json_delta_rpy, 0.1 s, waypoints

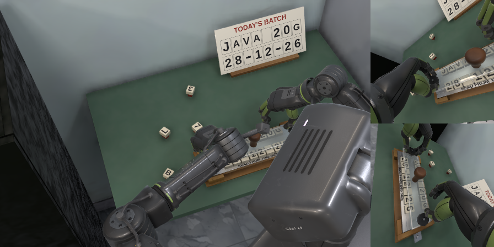R 335 -391 68, -1 -1 -100, 91 40 -2, 38, tips 18 24 123, 24 77 126, 6 77 126, -10 40 66, -21 39 60. L 407 -194 64, 0 1 -100, -94 34 0, 18, tips 18 -31 123, 23 -64 125, 4 -64 124, -10 -43 56, -22 -42 51. Base. Camera -29 304 1130, 43 -40 -81, -73 -68 -5

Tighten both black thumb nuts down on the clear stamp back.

{"right": {"position": {"x": -5.5, "y": -10.7, "z": -0.6}, "rotation": {"roll": -0.4, "pitch": 0.4, "yaw": 1.2}, "grip": 0.45, "thumb": {"thumb_x": -4.9, "thumb_y": -6.3, "thumb_z": 0.3}, "index": {"index_x": 0.0, "index_y": 0.2, "index_z": 0.0}, "middle": {"middle_x": 0.0, "middle_y": 0.3, "middle_z": 0.2}, "ring": {"ring_x": -0.1, "ring_y": 0.3, "ring_z": 0.0}, "little": {"little_x": 0.1, "little_y": 0.1, "little_z": 0.2}}, "left": {"position": {"x": 1.8, "y": 2.0, "z": 0.0}, "rotation": {"roll": 0.0, "pitch": 0.1, "yaw": -11.0}, "grip": 0.04, "thumb": {"thumb_x": 2.2, "thumb_y": -37.8, "thumb_z": -19.1}, "index": {"index_x": -2.4, "index_y": 18.7, "index_z": -7.1}, "middle": {"middle_x": 0.7, "middle_y": 18.9, "middle_z": -9.0}, "ring": {"ring_x": -0.1, "ring_y": -0.2, "ring_z": -0.3}, "little": {"little_x": 0.5, "little_y": 0.2, "little_z": 0.9}}, "base": {"forward": -0.2, "left": 0.1, "turn_left": 0.0}}
